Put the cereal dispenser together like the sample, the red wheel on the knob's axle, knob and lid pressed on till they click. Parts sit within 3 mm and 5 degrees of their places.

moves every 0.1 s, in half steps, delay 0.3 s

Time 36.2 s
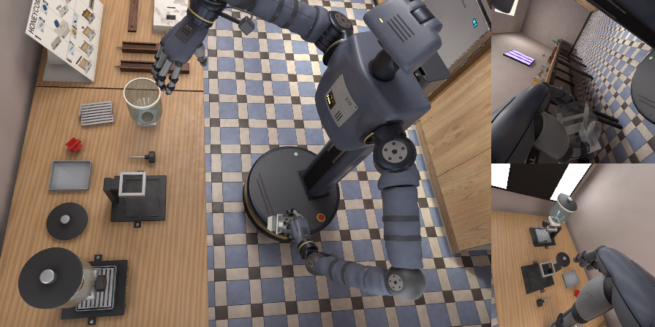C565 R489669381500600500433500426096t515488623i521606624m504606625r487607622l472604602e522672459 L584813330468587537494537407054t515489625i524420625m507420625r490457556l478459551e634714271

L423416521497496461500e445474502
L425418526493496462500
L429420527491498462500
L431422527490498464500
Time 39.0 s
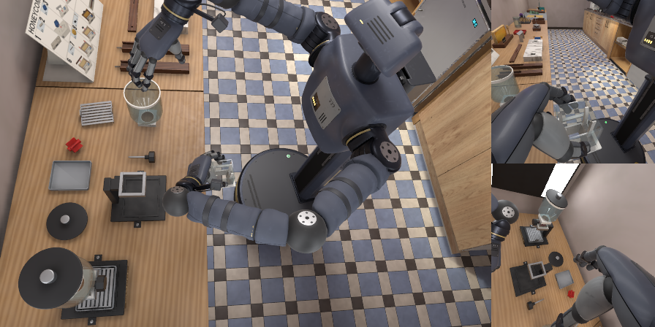C565 R470669382500600500430500429096t515488623i521606624m504606625r487607622l472604602e506672458 L511736348563576516516507402054t516489625i524420625m507421625r490457556l478459551e553682293

B561499482
B557499483
B552499485
Lt502467493 B545499487
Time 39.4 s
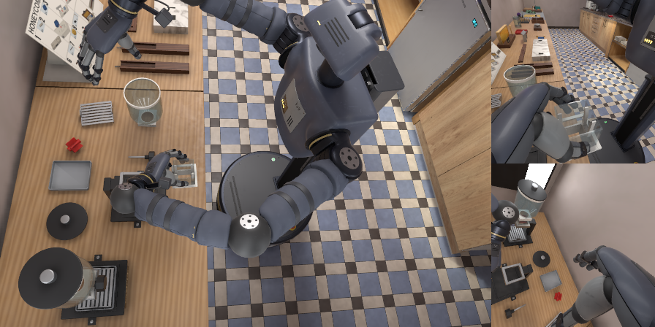C565 R443669383500600500426500433096t515488623i521606624m504606625r487607622l472604602e483672457 L482737347564576513511507401054t516489625i524420625m506421625r490457556l478459551e521682290

B535500490
B524500493
B513500496
Lt503468493i498517497
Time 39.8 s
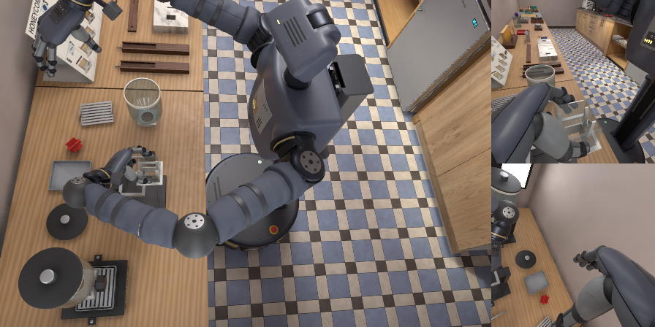C565 R422670385500600500423500436096t515488623i521606624m504606625r487607622l472604602e466672458 L460737348565576510507507400054t515489625i524420625m506421625r490457556l478459551e498682289

hold
hold
hold
Lt502469494i499516498m500514497
